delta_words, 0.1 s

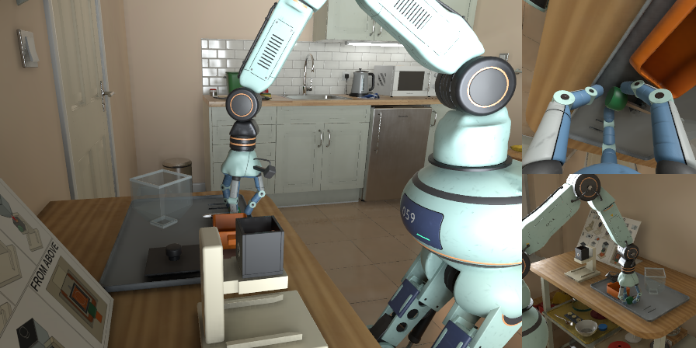R -46 331 826, -4 100 -1, -96 -4 -27, 35, tips 0 -18 147, 25 14 147, -26 15 146. Base. Camera 361, 0 28 96, 100 -1 0

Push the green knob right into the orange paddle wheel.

R right 0 close 3t500505500i500500500m500500500
